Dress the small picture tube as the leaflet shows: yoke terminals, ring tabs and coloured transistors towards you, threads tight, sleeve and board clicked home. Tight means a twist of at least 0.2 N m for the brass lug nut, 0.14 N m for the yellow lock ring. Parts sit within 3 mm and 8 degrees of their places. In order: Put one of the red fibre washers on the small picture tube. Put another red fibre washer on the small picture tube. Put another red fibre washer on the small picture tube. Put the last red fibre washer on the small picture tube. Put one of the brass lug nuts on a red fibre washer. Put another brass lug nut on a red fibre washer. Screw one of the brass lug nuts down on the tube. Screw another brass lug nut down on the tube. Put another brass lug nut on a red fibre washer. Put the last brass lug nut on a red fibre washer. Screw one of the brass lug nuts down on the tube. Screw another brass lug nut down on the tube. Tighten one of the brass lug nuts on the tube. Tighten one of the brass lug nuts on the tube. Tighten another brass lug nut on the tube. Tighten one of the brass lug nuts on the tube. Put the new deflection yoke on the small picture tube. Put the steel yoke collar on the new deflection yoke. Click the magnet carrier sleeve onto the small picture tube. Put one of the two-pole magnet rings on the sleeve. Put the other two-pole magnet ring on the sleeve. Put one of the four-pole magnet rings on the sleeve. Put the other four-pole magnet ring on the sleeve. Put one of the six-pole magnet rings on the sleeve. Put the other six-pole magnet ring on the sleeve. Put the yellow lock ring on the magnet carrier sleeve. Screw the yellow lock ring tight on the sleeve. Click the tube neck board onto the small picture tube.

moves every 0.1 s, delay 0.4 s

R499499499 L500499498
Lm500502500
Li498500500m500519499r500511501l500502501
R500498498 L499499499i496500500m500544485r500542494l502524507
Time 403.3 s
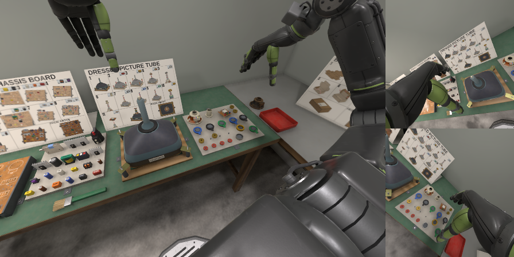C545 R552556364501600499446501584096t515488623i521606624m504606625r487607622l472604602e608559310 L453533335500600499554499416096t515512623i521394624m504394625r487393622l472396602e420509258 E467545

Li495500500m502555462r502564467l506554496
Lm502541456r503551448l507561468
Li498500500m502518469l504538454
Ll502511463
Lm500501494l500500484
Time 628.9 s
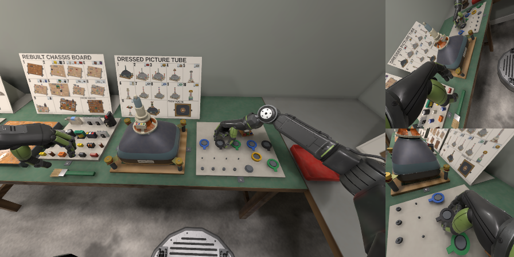C547 R532632347464587466431500573023t515519624i515572625m506543571r490540563l479539557e608588285 L406593304499600500427499432041t515481624i524425625m507425625r490460566l478460559e369557218 E502547

R483455498t501512498i501489498m500500497r500501497l500500498e497480512
R474456497t501511498m500500497l500501498
R468459497
R465461497
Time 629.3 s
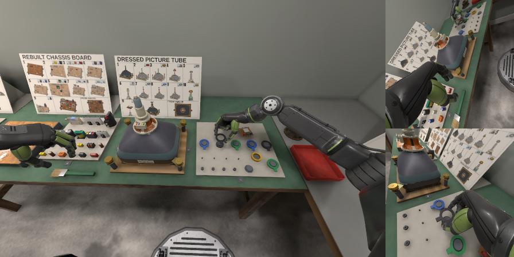C547 R530620347464587466432500573023t515519624i515572625m506543567r490540560l479540554e609583286 L406593304499600500427499432041t515481624i524425625m507425625r490460566l478460559e369557218 E502547

R465462497m500501499r500501499l500501499
R465462497
R465461497
R464461497m500501499r499501499
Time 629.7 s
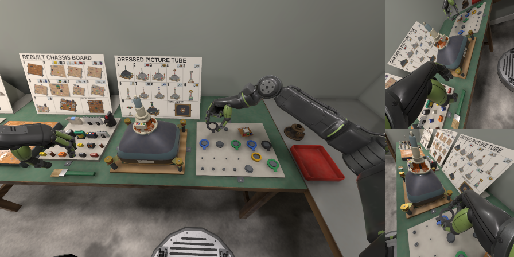C547 R518601347464587466432500573023t515519624i515572626m506543564r490541557l479540552e606576292 L406593304499600500427499432041t515481624i524425625m507425625r490460566l478460559e369557218 E502547

R464462497
R463464497r500501499e471474516
R462466496
R458470496
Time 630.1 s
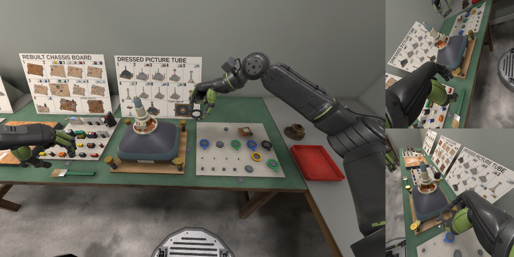C547 R500583346464587466431500573024t515519624i515572626m506544563r490542556l478541551e593566303 L406593304499600500427499432041t515481624i524425625m507425625r490460566l478460559e369557218 E502547

R455476496
R456484496
R460490496
R467494497
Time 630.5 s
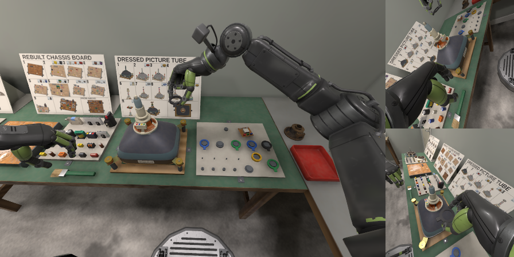C547 R486570345464587466431500573024t515519624i515572626m506545563r490543556l478541551e583558308 L406593304499600500427499432041t515481624i524425625m507425625r490460566l478460559e369557218 E502547

R474498498
R483499498
R489499498
R494499499
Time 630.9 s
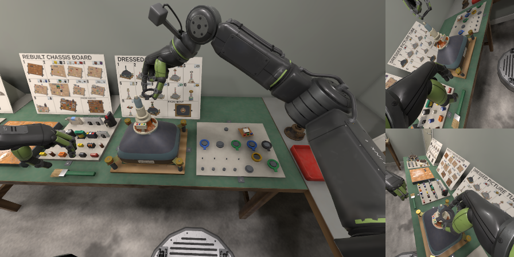C547 R467564343464587466431500573024t515519624i515572626m506545563r490543556l478541551e567551312 L406593304499600500427499432041t515481624i524425625m507425625r490460566l478460559e369557218 E502547

R497499499
R499499499
Rt502511499
hold
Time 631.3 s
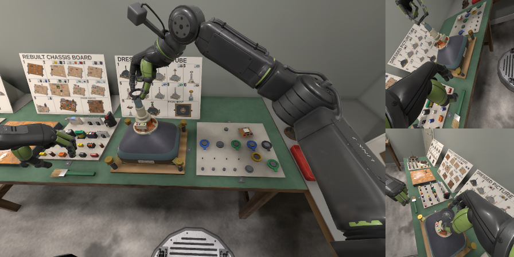C547 R460564343464587466431500573024t515519624i515572626m506545563r490543556l478541551e559550312 L406593304499600500427499432041t515481624i524425625m507425625r490460566l478460559e369557218 E502547

hold
hold
hold
hold
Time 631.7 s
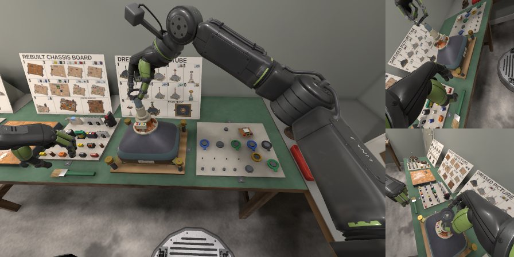C547 R459564343464587466432500573024t516519625i515572626m506545563r490543556l478541551e558550312 L406593304499600500427499432041t515481624i524425625m507425625r490460566l478460559e369557218 E502547

hold
hold
R502498499
hold
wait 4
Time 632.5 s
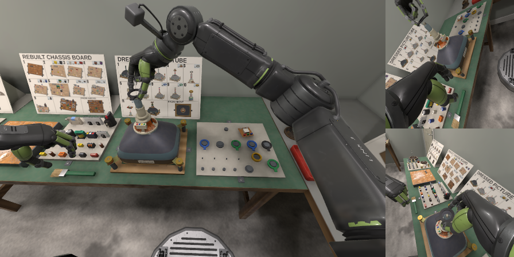C547 R459564343464587466432500573024t516519625i515572626m506545563r490543556l478541551e559550312 L406593304499600500427499432041t515481624i524425625m507425625r490460566l478460559e369557218 E502547

hold
R499504500498499500500
R498509501497498499500
R499512501e497503500
R501514501500499500500
R502515500
R502515499
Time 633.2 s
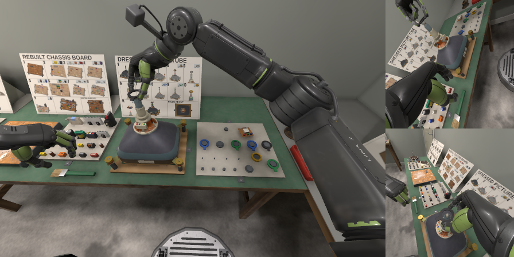C547 R458565343464586464431501572024t516519625i515572626m506545563r490543556l478541551e558551313 L406593304499600500427499432041t515481624i524425625m507425625r490460566l478460559e369557218 E502547

R501511499t500511498
R500507499
hold
R501500499
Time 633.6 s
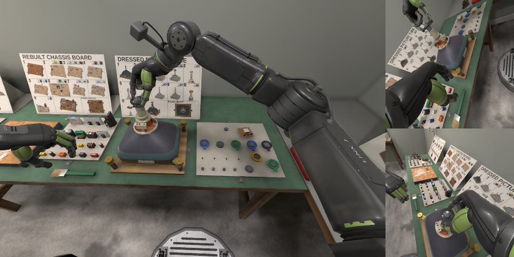C547 R458572344465586463430502571024t516519625i515572626m506545563r490543556l478541551e558553313 L406593304499600500427499432041t515481624i524425625m507425625r490460566l478460559e369557218 E502547

hold
hold
hold
R501501499
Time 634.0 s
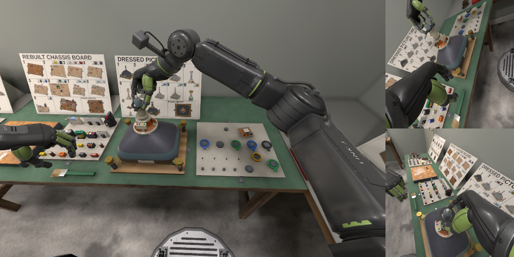C547 R458575344465586463430502571024t516519625i515572626m506545563r490543556l478541551e558556313 L406593304499600500427499432041t515481624i524425625m507425625r490460566l478460559e369557218 E502547

R501503499
R501504499
R501504500
R501504500
R501504499
R501504499
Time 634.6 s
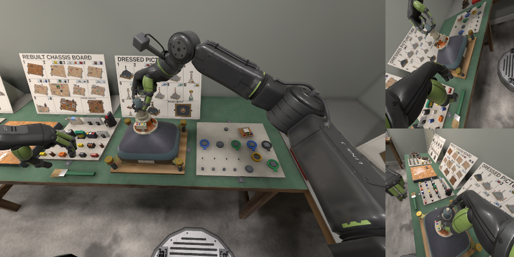C547 R458576344465586463430502571024t516519625i515572626m506545563r490543556l478541551e559556313 L406593304499600500427499432041t515481624i524425625m507425625r490460566l478460559e369557218 E502547

R501504499
R501504499
R501504499
R501504499
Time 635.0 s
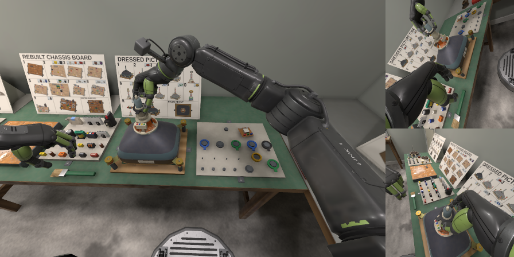C547 R458578344465586463430502571024t516519625i515572626m506545563r490543556l478541551e559558313 L406593304499600500427499432041t515481624i524425625m507425625r490460566l478460559e369557218 E502547

R501504499
R501504499
R501504499
R501504499
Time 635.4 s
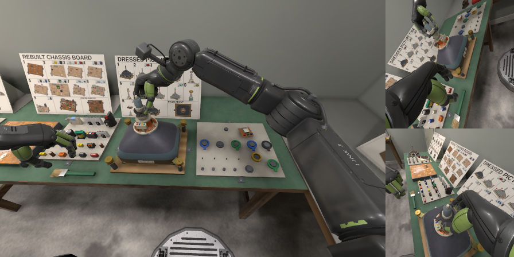C547 R458581344465586463430502571024t516519625i515572626m506545563r490543556l478541551e559559313 L406593304499600500427499432041t515481624i524425625m507425625r490460566l478460559e369557218 E502547

R501504499
R501504499
R501503500
hold
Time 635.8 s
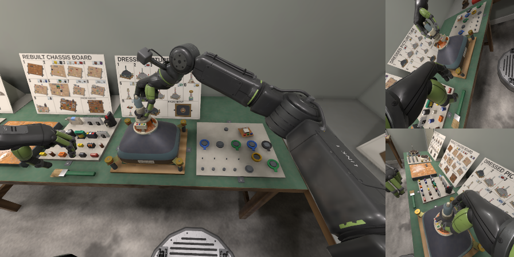C547 R458583344465586463430502571024t516519625i515572626m506545563r490543556l478541551e559561312 L406593304499600500427499432041t515481624i524425625m507425625r490460566l478460559e369557218 E502547

R501500499
hold
hold
Rt500508498i501492498
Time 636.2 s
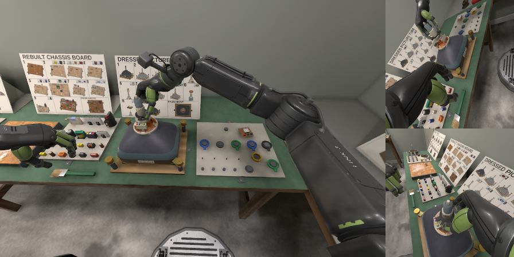C547 R458585344465586463430502571024t516519625i515572626m506545563r490543556l478541551e559562312 L406593304499600500427499432041t515481624i524425625m507425625r490460566l478460559e369557218 E502547

Rt500503500i500497500
Rt500499500i500501500
Rt500497500i500503500
Rt500495500i500505500
Rt500493500i500508500m500499505r500500503l500500503
Rt500497500i500506500m500499506r500499503l500499503
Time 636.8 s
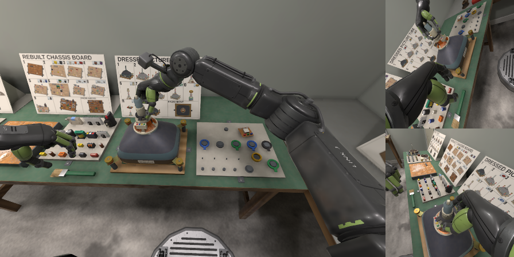C547 R458585344465586463430502571025t516519624i515572625m506545563r490543556l478541551e559562312 L406593304499600500427499432041t515481624i524425625m507425625r490460566l478460559e369557218 E502547

Rm500500506r500498507l501498506
R502498500t500498500i500503500m500500506r500499504l500499504
R507495504i500503500m500500505l500500503
R513491510m500499504r500500502l500500502
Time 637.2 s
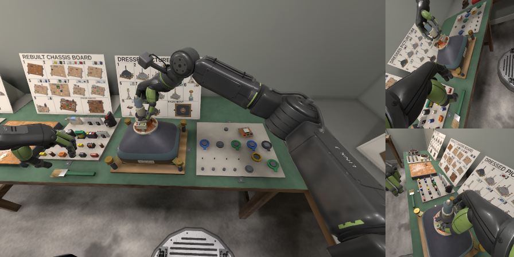C547 R458585344465586463430502571033t516514625i515577626m506545564r490543556l478541551e559562312 L406593304499600500427499432041t515481624i524425625m507425625r490460566l478460559e369557218 E502547

R521488515
R529488517r500500502
R540495513r500500502l500500501e526499497
R550503506e538504494
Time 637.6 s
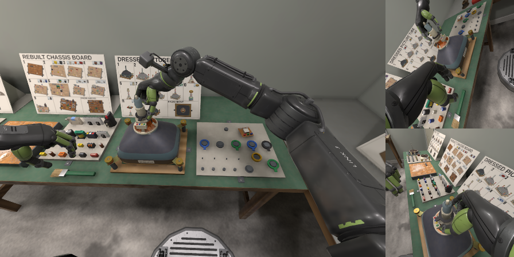C547 R459584344465586463430502571037t515511625i515582626m506544572r490541562l478540557e560562312 L406593304499600500427499432041t515481624i524425625m507425625r490460566l478460559e369557218 E502547

R554510500e544509490
R554513497r500499501e544514486
R554515496500501500500l501499501e542514484
R554514496
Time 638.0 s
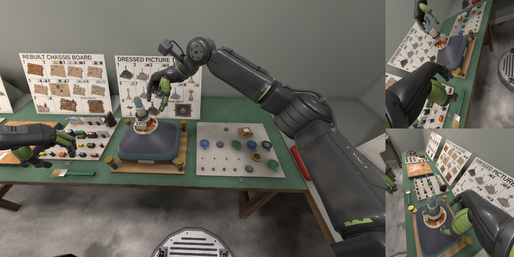C547 R471581351465586463430502571038t516510625i515583626m506543574r490541564l478540558e567560312 L406593304499600500427499432041t515481624i524425625m507425625r490460566l478460559e370557218 E502547

R554514497
R553514497500499500500
R554514497501500500500
R554514496
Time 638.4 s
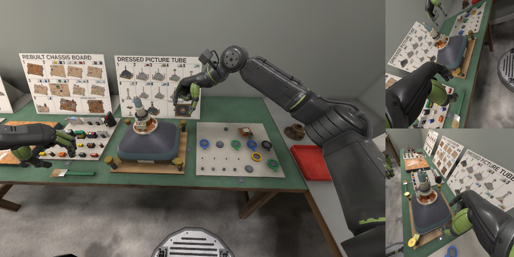C547 R494586351465586464431502572039t516510625i515583626m506543574r490540566l478539559e586566306 L406593304499600500427499432041t515481624i524425625m507425625r490460566l478460559e369557218 E502547

R554514496e529504475
R554514496e526501476
R554514497
R554515497500500500500
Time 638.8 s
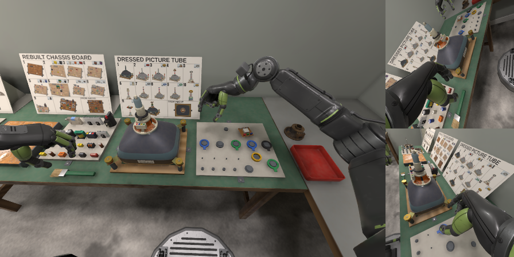C547 R518593350464586465431501572039t516510625i515583626m506543574r490540566l479539560e602571296 L406593304499600500427499432041t515481624i524425625m507425625r490460566l478460559e369557218 E502547

R554515497
R553515497
R552518497500500500500
R550522497
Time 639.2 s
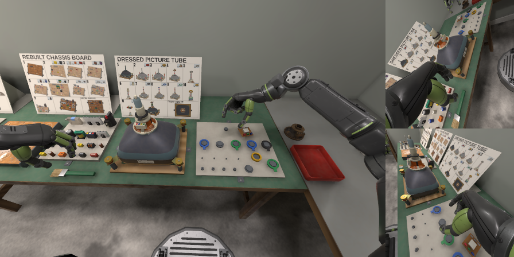C547 R541599348464586465431501572039t516510625i515583626m506543574r490540566l479539560e613573286 L406593304499600500427499432041t515481624i524425625m507425625r490460566l478460559e369557218 E502547

R544526498
R536529498500500500500e504503491
R527527498
R519523499
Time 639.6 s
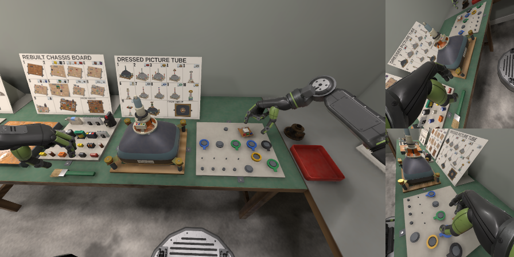C547 R564607347464586465431500573039t516510625i515583626m506543574r490540566l479539560e620575277 L406593304499600500427499432041t515481624i524425625m507425625r490460566l478460559e369557218 E502547

R510518500
R505513500
R502508499
R501503500
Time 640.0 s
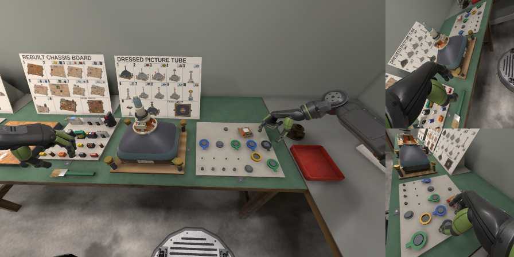C547 R580618346463586465431500573039t516510625i515583626m506543574r490540566l479539560e621577273 L406593304499600500427499432041t515481624i524425625m507425625r490460566l478460559e369557218 E502547

R500501500
hold
hold
hold
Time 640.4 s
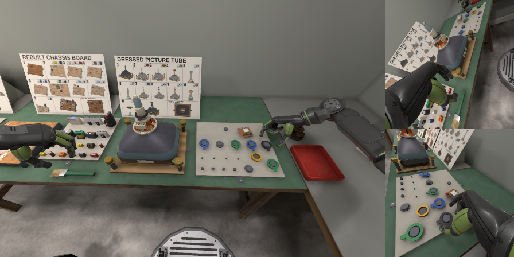C547 R583625346464586465431500573039t516510625i515583626m506543574r490540566l479539560e621579273 L406593304499600500427499432041t515481624i524425625m507425625r490460566l478460559e369557218 E502547

hold
hold
hold
R499499500
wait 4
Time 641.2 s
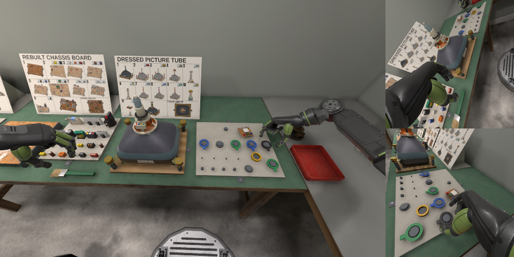C547 R583625346464586465431501573039t516510625i515583626m506543574r490540566l479539560e620579273 L406593304499600500427499432041t515481624i524425625m507425625r490460566l478460559e369557218 E502547

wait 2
R500507500501500500500
R500514500
R500515500
R500511501500501500500
R500507500
R500504499t500504500i500495500
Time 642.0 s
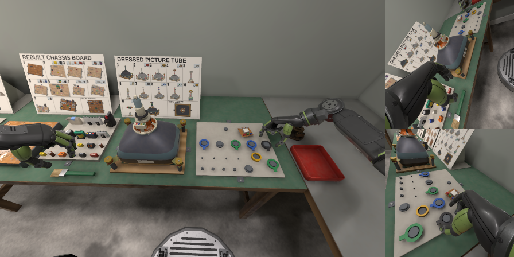C547 R583626346464587466431500573039t516510625i515583626m506543574r490540566l479539560e620580273 L406593304499600500427499432041t515481624i524425625m507425625r490460566l478460559e369557218 E502547

R500502500
hold
R501500500t500503500i500495500
Rt499504500i500495500
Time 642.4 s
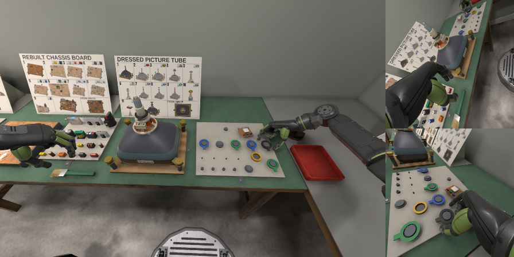C547 R583632346464587466432500573038t516510625i515583626m506543574r490540566l479539560e619582273 L406593304499600500427499432041t515481624i524425625m507425625r490460566l478460559e369557218 E502547

Ri500495500
Rt499504500i500494500
Rt499504500i500494500
Rt499505500i500494500
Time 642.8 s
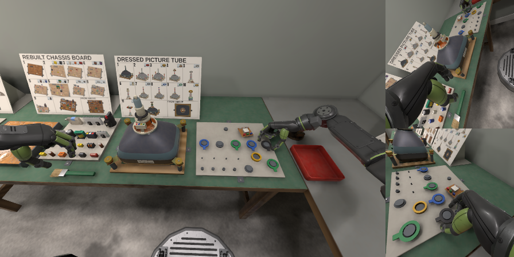C547 R583633346464587466432500573032t516514625i515578626m506543574r490540566l479539560e619582273 L406593304499600500427499432041t515481624i524425625m507425625r490460566l478460559e369557218 E502547

Rt499504499i500497499
Rt500509498i501492498m500500499r500501498l500501498
R500498500t500511498i501490498m500500497r500500497l501500497
R500491500t500506499i501495499
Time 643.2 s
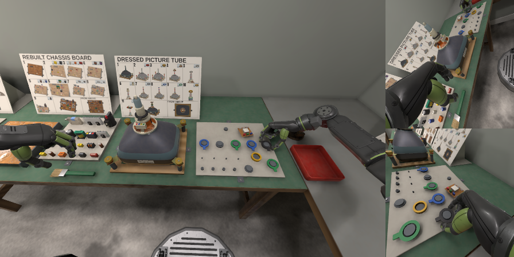C547 R583633346464587466432500573026t516516625i515571626m506543574r490540566l479539560e619582273 L406593304499600500427499432041t515481624i524425625m507425625r490460566l478460559e369557218 E502547

R500482500m500500497r500500497l500500497
R498472499t500505500m500500497r500500497
R493464499t500504500i500495499m500500497
R483459499r499501498l500501499
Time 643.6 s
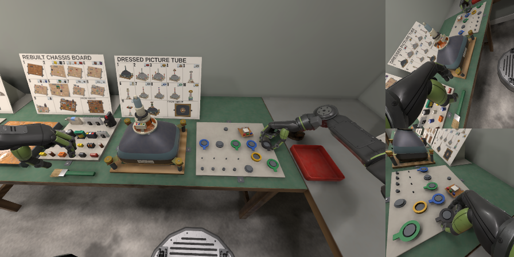C547 R583632346464587466432500573024t515518624i515571626m507543572r491540564l479539558e619582273 L406593304499600500427499432041t515481624i524425625m507425625r490460566l478460559e369557218 E502547

R471460498m500501499e503486502
R461465498t500506499e500488506
R455470498t501505499r500501499
R452474498
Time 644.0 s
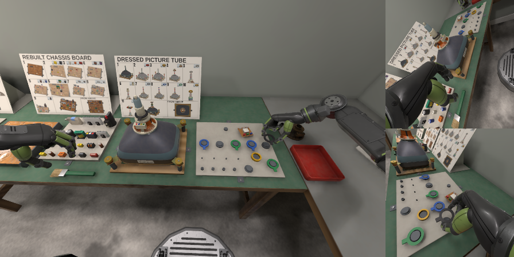C547 R580619346464587466432500573025t515517625i515571625m507543568r491540561l479539555e621578273 L406593304499600500427499432041t515481624i524425625m507425625r490460566l478460559e369557218 E502547

R451474499
R451475499
R451475498
R452474498e485492521
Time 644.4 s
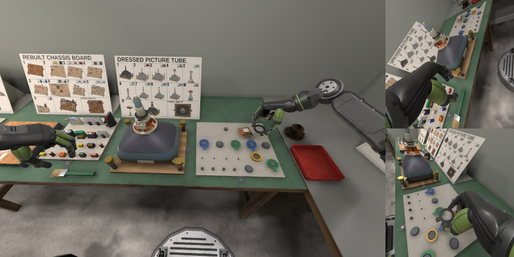C547 R563605346464587466432500573026t516517624i515571625m507544568r490541560l478540554e621574275 L406593304499600500427499432041t515481624i524425625m507425625r490460566l478460559e369557218 E502547

R452474498e483487523
R452474498
R452474498
R453475498
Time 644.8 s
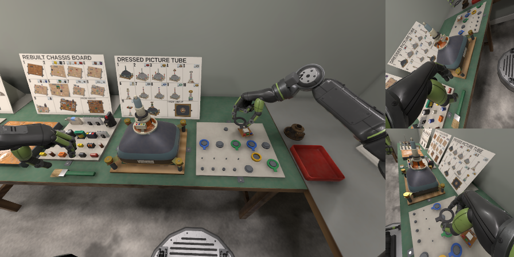C547 R541594345464587466432500573026t516517624i515571625m507544568r490541560l479540554e616572282 L406593304499600500427499432041t515481624i524425625m507425625r490460566l478460559e369557218 E502547

R453475498
R452474498
R452474498
R452476498
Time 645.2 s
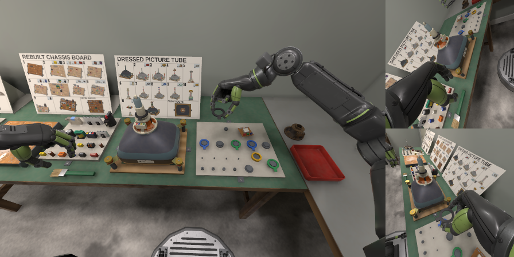C547 R520583345464587466432500573026t516517624i515571625m507544568r490541560l479540554e607567293 L406593304499600500427499432041t515481624i524425625m507425625r490460566l478460559e369557218 E502547

R452477498e464480518
R450480498e461480515
R449484498e458483513
R451490497e459489510
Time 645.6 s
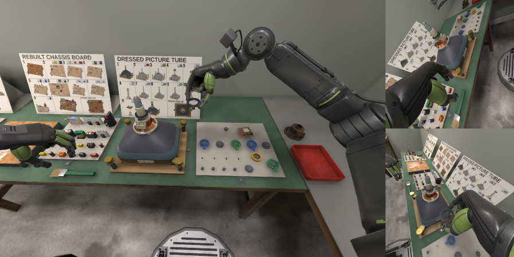C547 R499572344464587466432500573026t516517624i515571625m507544568r490541560l479540554e594561303 L406593304499600500427499432041t515481624i524425625m507425625r490460566l478460559e369557218 E502547

R456492497t500506499i501494499e462490507
R464497498t500507499i501493499m500500499l500500499e469493504
R472499499500500501500t500508499i501492498m500500498r500501498l500501498
R481499499t499505500i500495499
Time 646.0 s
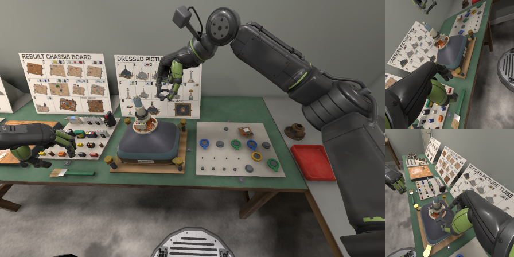C547 R477564344464587466432500573026t516517624i515571625m507544568r490541560l479540554e576552310 L406593303499600500427499432041t515481624i524425625m507425625r490460566l478460559e369557218 E502547

R488500499t499504500i500496499r499500500l501500500
R493499499t500505500m500500501r500499501
R497499499r500499502
Rm500500502l500500501
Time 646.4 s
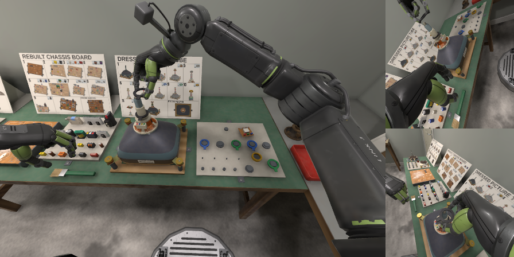C547 R462564343464587466431500573025t516517624i515570625m507544566r490542558l478541553e562549312 L406593304499600500427499432041t515481624i524425625m507425625r490460566l478460559e369557218 E502547

hold
R501499499
hold
hold
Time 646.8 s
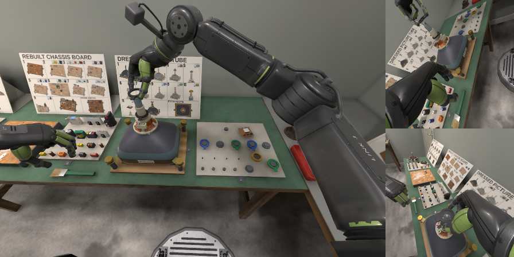C547 R459564343463587466432500573026t515517625i515571625m507544567r490541560l478541554e559549312 L406593304499600500427499432041t515481624i524425625m507425625r490460566l478460559e369557218 E502547

hold
hold
R502499498
hold
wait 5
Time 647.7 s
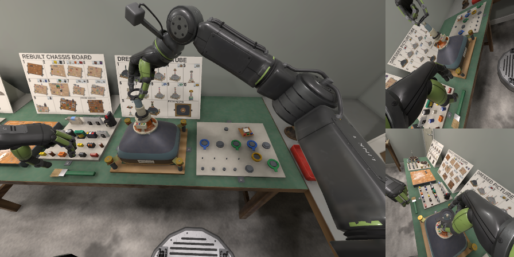C547 R459564343463587466432500573026t515517625i515571625m507544568r490541560l478541554e559549312 L406593304499600500427499432041t515481624i524425625m507425625r490460566l478460559e369557218 E502547

R500501501499499499500
R498503502497499499500
R498507501497499500500
R500510501498500500500
R501512500
R501512499
R501512499
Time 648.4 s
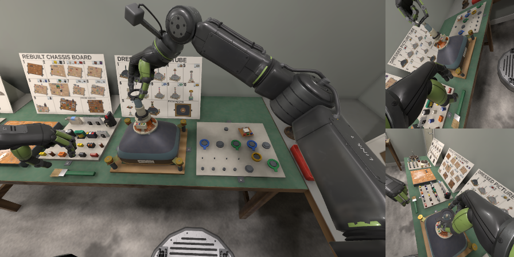C547 R458565344465586464431502572026t515517625i515571625m507544568r490541560l478541554e557549312 L406593304499600500427499432041t515481624i524425625m507425625r490460566l478460559e369557218 E502547

R501511500
R501508500
R501505499
R502502499
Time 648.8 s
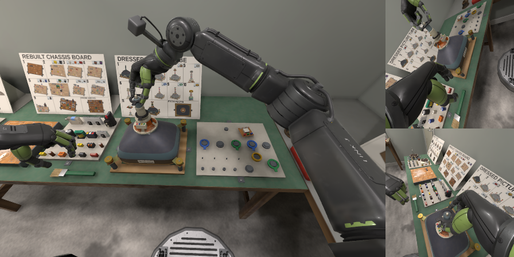C547 R458570344465586462431503572026t515517625i515571625m507544568r490541560l478541554e557553313 L406593304499600500427499432041t515481624i524425625m507425625r490460566l478460559e369557218 E502547

hold
hold
hold
R500500499
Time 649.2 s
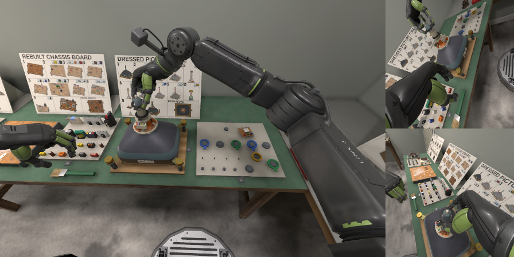C547 R458574344465586462431503572026t515517625i515571625m507544568r490541560l478541554e558555313 L406593304499600500427499432041t515481624i524425625m507425625r490460566l478460559e369557218 E502547

R500502499
R501504499
R502504499
R501504499
R501504499
